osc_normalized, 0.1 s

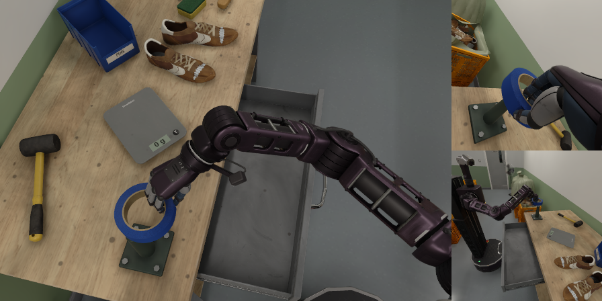R 621 -100 370, 18 25 -95, 58 75 31, 13, tips 13 24 104, 17 51 105, 3 47 106, -10 50 102, -23 44 91. Camera 408 64 1027, 20 -42 -88, -94 -35 -4

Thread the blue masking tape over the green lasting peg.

[0.043, 0.060, -0.010, -0.027, 0.002, 0.006, 1.00, 0.000, 0.000, 0.000, 0.000, 0.000, 0.000, 0.000, 0.000, 0.000, 0.000, 0.000, 0.000, 0.000, 0.000, 0.000]
